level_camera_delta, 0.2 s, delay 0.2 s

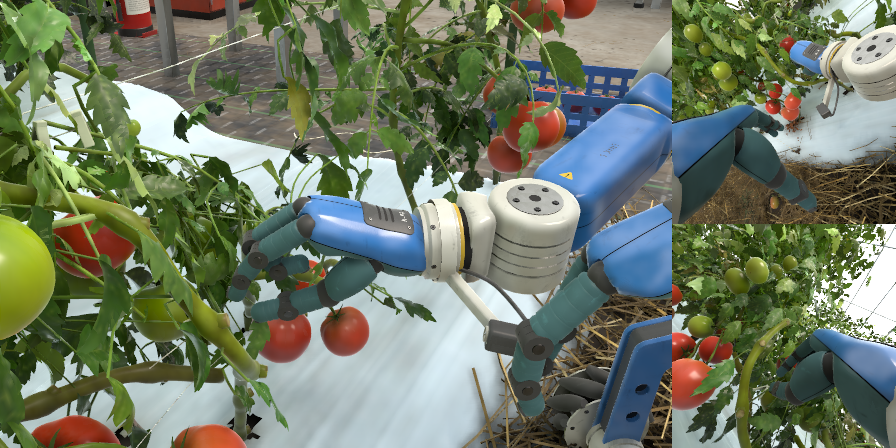R -68 306 431, -80 60 -5, -60 -80 -8, 4, tips 15 33 124, 16 60 125, 6 44 75. L 164 267 292, 0 100 0, 100 0 1, 96, tips 15 12 123, 21 -106 124, 4 -106 125. Camera 705, -1 49 87, 100 1 0

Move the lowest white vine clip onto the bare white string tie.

R474519499500500500500t500500500i499500500m500499500 L500500500
